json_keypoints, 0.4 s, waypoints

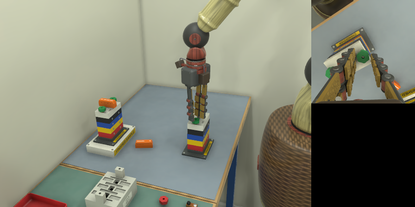R 428 49 171, -1 0 -100, 54 84 0, 30. Camera 244 1006 705, 29 -84 -45, -95 -30 -5
{"arm": {"points": [428.9, 48.8, 290.9, 414.7, 27.8, 171.0, 441.8, 70.0, 170.9]}}

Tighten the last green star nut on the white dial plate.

{"arm": {"points": [429.0, 49.3, 277.9, 420.5, 31.7, 158.0, 435.6, 66.9, 157.8]}}
